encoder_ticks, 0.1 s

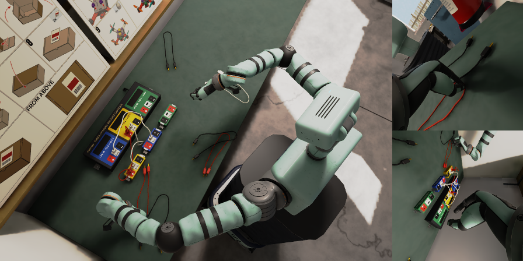R joints 76 36 -53 108 -148 74 140, 519 42 213, 64 0 -77, 0 100 0, 10, tips 12 23 105, 13 56 106, 6 36 62. L joints 64 84 -92 68 -91 111 -16, 345 533 14, 0 0 -100, 83 56 0, 0, tips 13 -36 103, 14 -44 104, 5 -37 60. Torso joints 260. Base. Camera 161 549 1333, 20 -32 -93, -73 -68 8
2909,2458,1450,3273,364,2888,3647,10,12,23,105,13,56,106,6,36,62,2771,3006,1007,2816,1017,3316,1871,0,13,-36,103,14,-44,104,5,-37,60,260,0,0,2048

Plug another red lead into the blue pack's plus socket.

2909,2458,1450,3272,364,2888,3646,11,12,23,105,13,56,106,5,36,62,2770,3005,1007,2816,1016,3315,1872,0,13,-38,102,14,-41,103,5,-37,60,260,0,0,2048
